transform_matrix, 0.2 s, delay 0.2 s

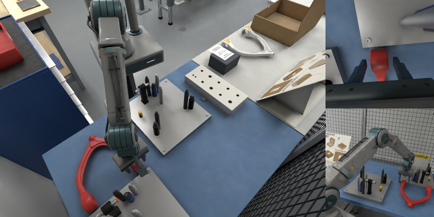R 674 -172 42, 0 0 -100, 21 -98 1, 59. Camera 934 -163 711, -53 24 -81, 47 88 -4
matrix: 0.978 0.209 0.005 0.674 0.209 -0.978 -0.005 -0.172 0.004 0.006 -1.000 0.042; gripper: 0.059

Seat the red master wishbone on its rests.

matrix: 0.978 0.208 0.006 0.674 0.208 -0.978 -0.005 -0.172 0.005 0.006 -1.000 0.015
